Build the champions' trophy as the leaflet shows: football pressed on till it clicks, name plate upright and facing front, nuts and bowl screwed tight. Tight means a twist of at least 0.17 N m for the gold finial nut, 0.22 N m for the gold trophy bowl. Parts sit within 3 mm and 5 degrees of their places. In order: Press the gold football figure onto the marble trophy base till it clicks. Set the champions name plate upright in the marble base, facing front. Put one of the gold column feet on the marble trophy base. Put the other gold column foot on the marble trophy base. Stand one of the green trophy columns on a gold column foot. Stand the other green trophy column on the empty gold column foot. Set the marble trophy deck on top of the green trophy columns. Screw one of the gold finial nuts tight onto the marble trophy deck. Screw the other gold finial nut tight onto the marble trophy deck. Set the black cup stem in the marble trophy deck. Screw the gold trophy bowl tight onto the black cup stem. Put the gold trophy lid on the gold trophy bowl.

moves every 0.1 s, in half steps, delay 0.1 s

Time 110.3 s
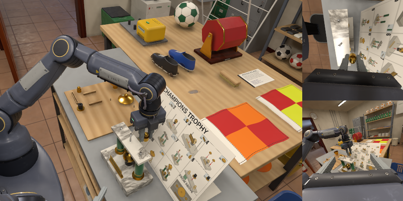C540 R504632317531507595594513468110e425585287 L514669392500600501588500548023e445608428

L487518466
L493516489498498501500
L495506497
hold
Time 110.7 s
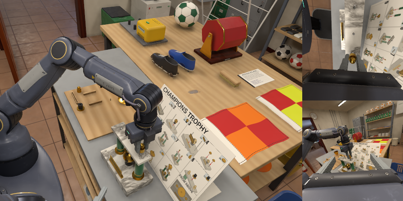C540 R504632317531507595594513468110e425585287 L512671382500600501585500553023e446607424

hold
hold
hold
L497498503
L495498503
